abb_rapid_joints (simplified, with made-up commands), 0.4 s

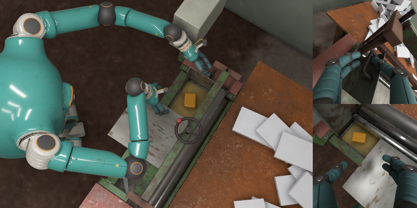R joints 87 42 -57 111 -133 99 -8, 547 -65 112, 50 -4 -86, -7 -100 0, 83, tips 0 -50 145, 12 49 147, -12 50 146. L joints 87 35 -41 64 -111 49 -57, 758 20 160, 57 -57 -59, -24 -81 54, 26, tips 0 25 145, 12 -18 147, -12 -18 146. Torso joints 412. Camera 351 -520 1592, 11 29 -95, 98 -20 5
T_ROB_R: MoveAbsJ [87.3,42.0,-56.9,111.5,-133.5,99.1,-8.3], v10, fine, tool0;
T_ROB_R: g_MoveTo 82.8;
T_ROB_R: Set_thumb [0.0,-50.4,145.3];
T_ROB_R: Set_index [11.5,49.0,146.8];
T_ROB_R: Set_middle [-11.5,50.1,146.5];
T_ROB_L: MoveAbsJ [87.1,35.1,-41.1,64.1,-111.4,48.6,-57.0], v10, fine, tool0;
T_ROB_L: g_MoveTo 26.1;
T_ROB_L: Set_thumb [0.0,25.1,145.5];
T_ROB_L: Set_index [11.5,-18.3,146.5];
T_ROB_L: Set_middle [-11.5,-18.0,145.9];
Set_torso [411.5];

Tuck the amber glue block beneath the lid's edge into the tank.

T_ROB_R: g_MoveTo 83.4;
T_ROB_R: Set_thumb [0.0,-51.4,145.2];
T_ROB_R: Set_index [11.5,49.2,146.7];
T_ROB_R: Set_middle [-11.5,49.7,146.5];
T_ROB_L: MoveAbsJ [86.7,37.6,-42.7,70.2,-116.5,49.1,-53.1], v80, fine, tool0;
T_ROB_L: g_MoveTo 24.4;
T_ROB_L: Set_thumb [0.0,21.8,145.4];
T_ROB_L: Set_index [11.5,-20.3,146.4];
T_ROB_L: Set_middle [-11.5,-20.0,146.9];
